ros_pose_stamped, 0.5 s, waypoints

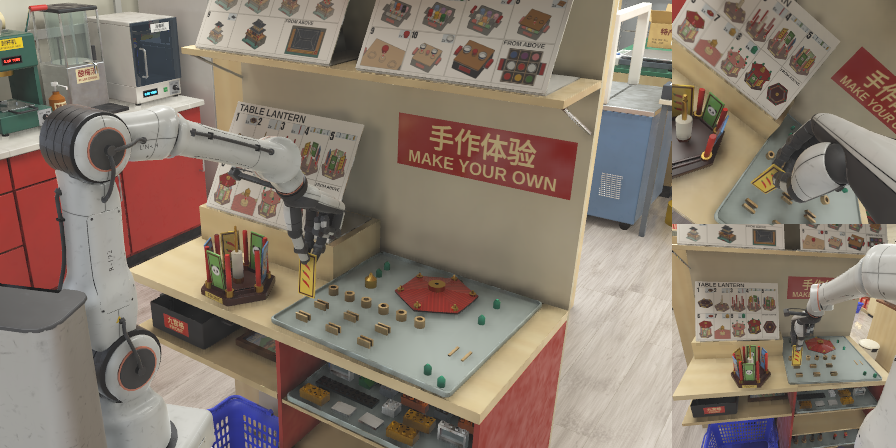R 554 -192 153, 0 0 -100, 94 -34 0, 0, tips 21 56 176, 33 77 178, 9 76 178, -14 60 80, -31 59 73. Base. Camera -814 -572 831, 90 21 -39, 22 -97 0
pose: {position: {x: 0.5542, y: -0.1915, z: 0.1528}, orientation: {x: 0.817, y: 0.576, z: -0.001, w: 0.000}}
gripper: {position: 0.0000}
thumb: {thumb_x: 0.0211, thumb_y: 0.0555, thumb_z: 0.1763}
index: {index_x: 0.0333, index_y: 0.0772, index_z: 0.1780}
middle: {middle_x: 0.0090, middle_y: 0.0760, middle_z: 0.1781}
ring: {ring_x: -0.0140, ring_y: 0.0598, ring_z: 0.0803}
little: {little_x: -0.0310, little_y: 0.0590, little_z: 0.0726}
base: {forward: 0.0000, left: 0.0000, turn_left: 0.000}

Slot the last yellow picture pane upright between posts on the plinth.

pose: {position: {x: 0.5335, y: -0.1285, z: 0.1543}, orientation: {x: 0.703, y: 0.711, z: 0.025, w: 0.012}}
thumb: {thumb_x: 0.0214, thumb_y: 0.0637, thumb_z: 0.1739}
index: {index_x: 0.0328, index_y: 0.0733, index_z: 0.1766}
middle: {middle_x: 0.0086, middle_y: 0.0719, middle_z: 0.1760}
ring: {ring_x: -0.0150, ring_y: 0.0614, ring_z: 0.0794}
little: {little_x: -0.0305, little_y: 0.0590, little_z: 0.0725}
base: {forward: -0.0001, left: -0.0001, turn_left: 0.000}
